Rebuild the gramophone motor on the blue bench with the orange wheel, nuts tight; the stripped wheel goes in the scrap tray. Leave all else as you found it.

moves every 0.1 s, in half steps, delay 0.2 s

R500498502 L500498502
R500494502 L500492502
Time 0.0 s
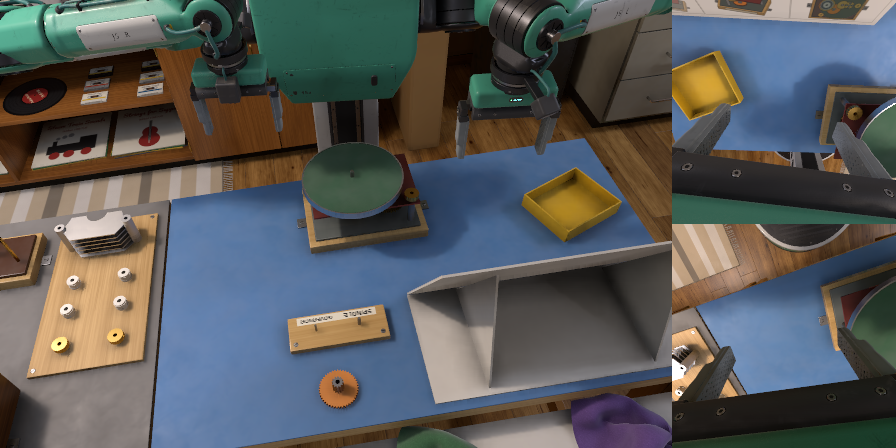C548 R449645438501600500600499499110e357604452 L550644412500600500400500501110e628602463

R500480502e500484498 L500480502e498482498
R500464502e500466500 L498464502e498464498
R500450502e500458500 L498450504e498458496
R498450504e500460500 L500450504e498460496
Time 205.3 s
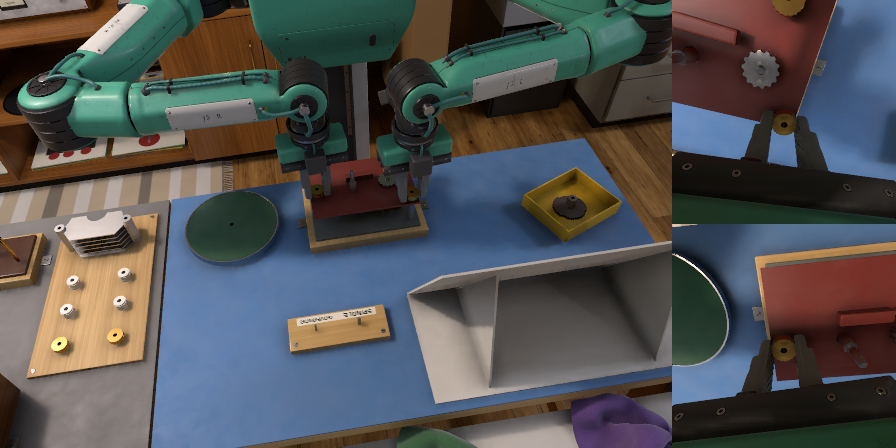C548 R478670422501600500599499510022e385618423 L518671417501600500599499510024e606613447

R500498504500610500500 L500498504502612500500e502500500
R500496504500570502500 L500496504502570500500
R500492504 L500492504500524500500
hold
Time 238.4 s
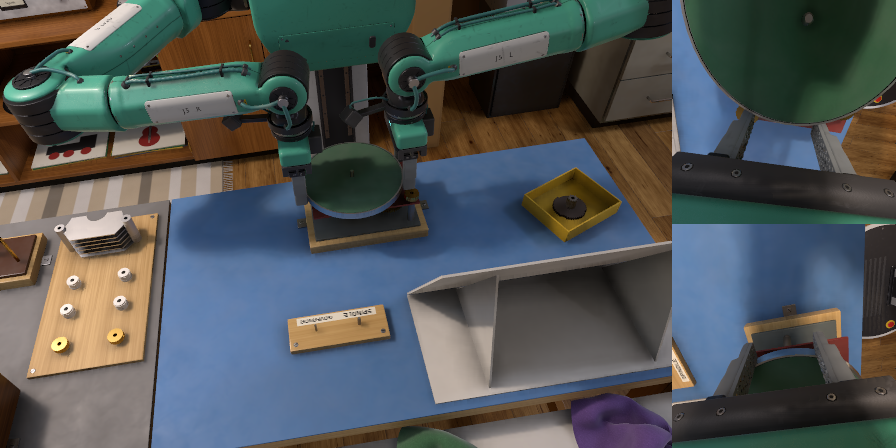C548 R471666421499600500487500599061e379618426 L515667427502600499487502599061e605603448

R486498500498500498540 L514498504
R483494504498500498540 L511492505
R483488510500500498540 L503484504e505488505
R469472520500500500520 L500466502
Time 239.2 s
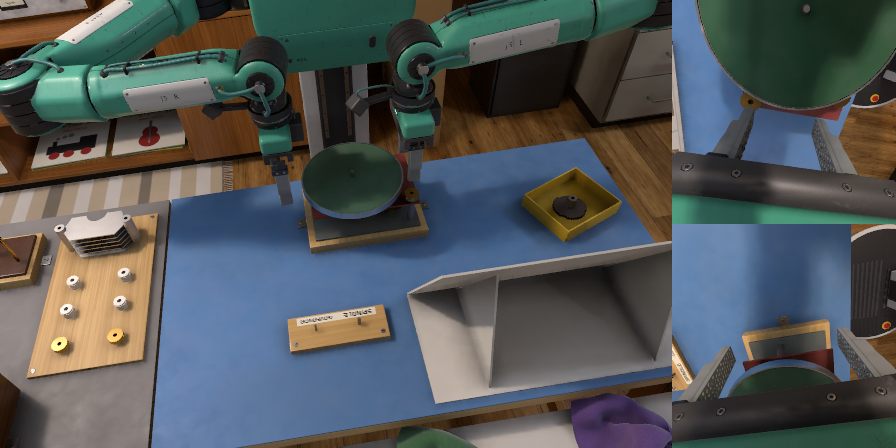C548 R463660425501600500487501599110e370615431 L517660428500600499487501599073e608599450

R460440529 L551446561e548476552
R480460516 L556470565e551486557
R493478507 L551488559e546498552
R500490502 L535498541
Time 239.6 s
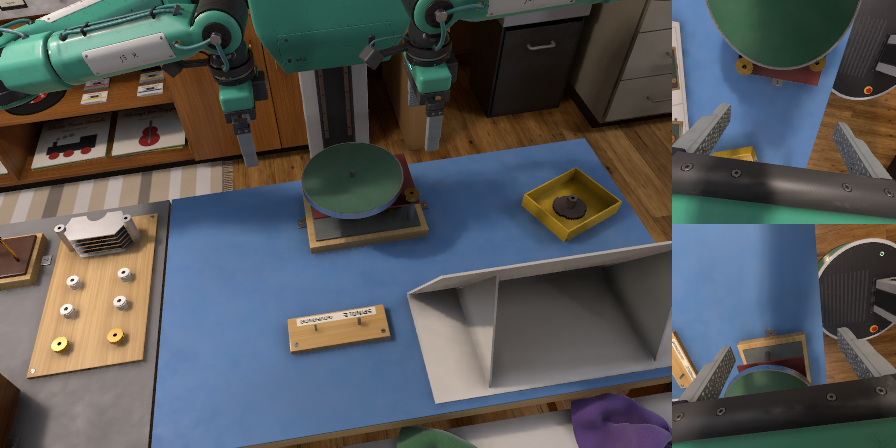C548 R451646433502600499487501599110e359609440 L525645436500600498487502599110e616593459

L517498522502500498500
L505500509
hold
hold
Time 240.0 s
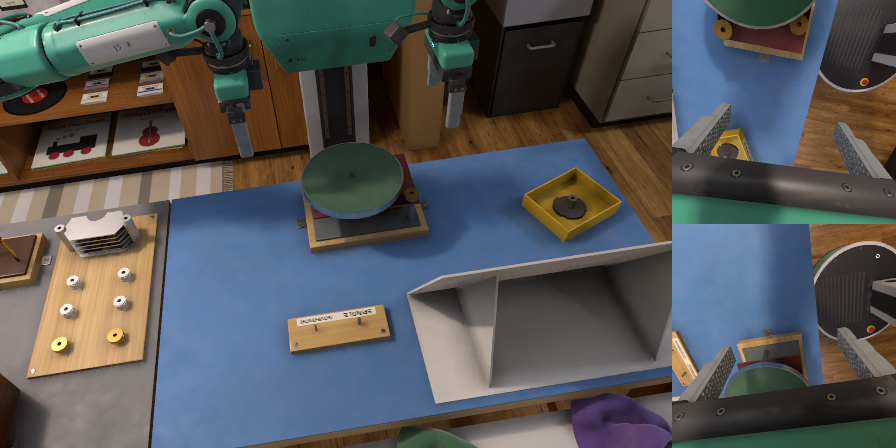C548 R450643434501600500487501599110e358608440 L533644445500600499487501599110e624592467

hold
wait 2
R498500502
L498498502
hold
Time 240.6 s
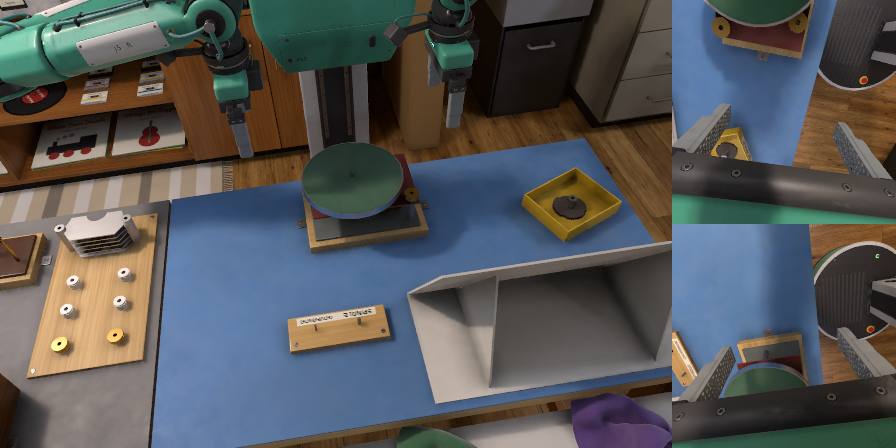C548 R450643434501600500487500599110e358608440 L533644445500600499487501599110e623592467

hold
hold
hold
hold
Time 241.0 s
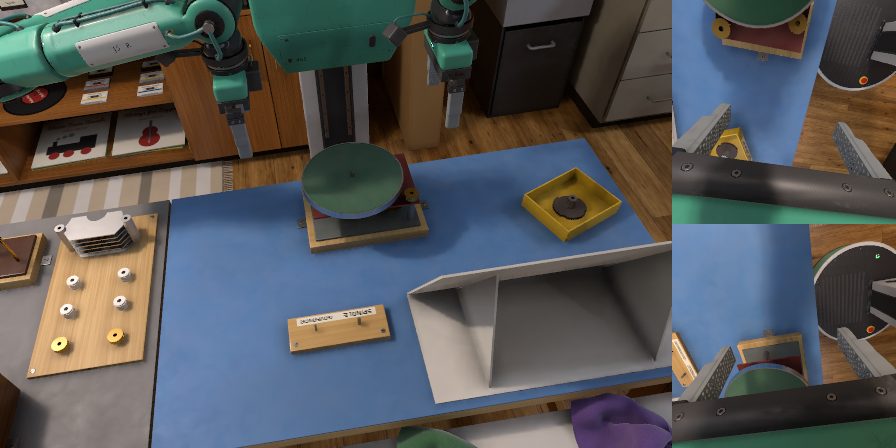C548 R450643434501600500487500599110e358608440 L533644445500600499487501599110e623592467

hold
hold
hold
hold
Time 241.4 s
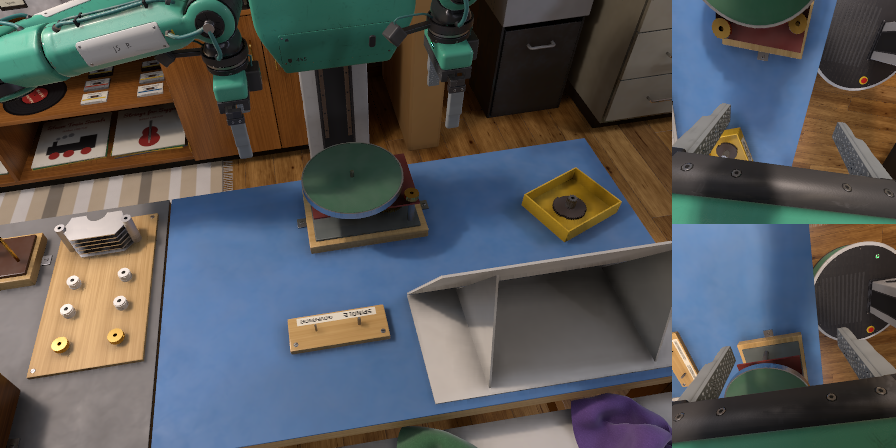C548 R450643434501600500487500599110e358608440 L533644445500600499487501599110e623592467

hold
hold
hold
hold
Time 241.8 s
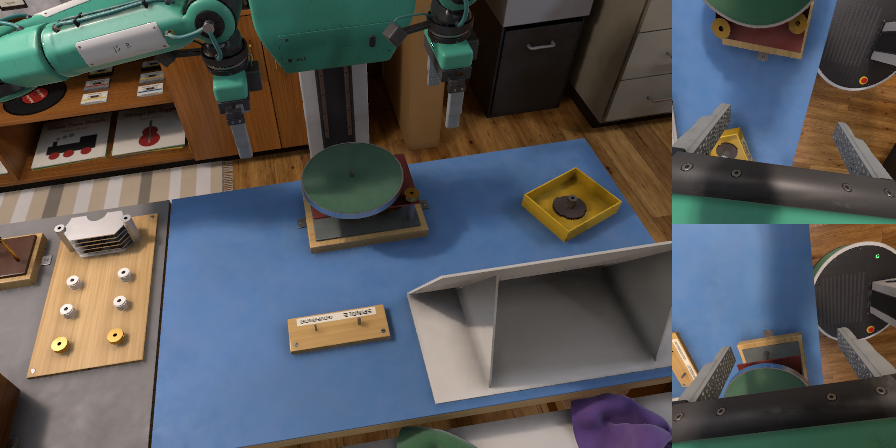C548 R450643434501600500487500599110e358608440 L533644445500600499487501599110e623592467

done
